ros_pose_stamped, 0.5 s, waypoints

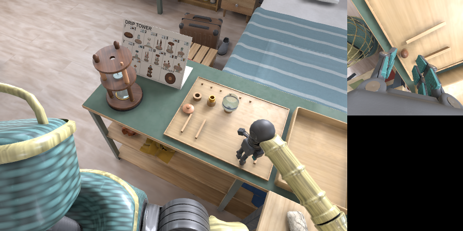R 420 -505 93, 0 0 -100, 37 -93 0, 51. Camera 1 -215 1065, 54 3 -84, 3 -100 -2
pose: {position: {x: 0.4204, y: -0.5049, z: 0.0931}, orientation: {x: 0.983, y: 0.186, z: 0.002, w: 0.002}}
gripper: {position: 0.0505}

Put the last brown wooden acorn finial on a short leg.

pose: {position: {x: 0.4211, y: -0.5016, z: 0.0393}, orientation: {x: 0.983, y: 0.186, z: 0.002, w: 0.002}}
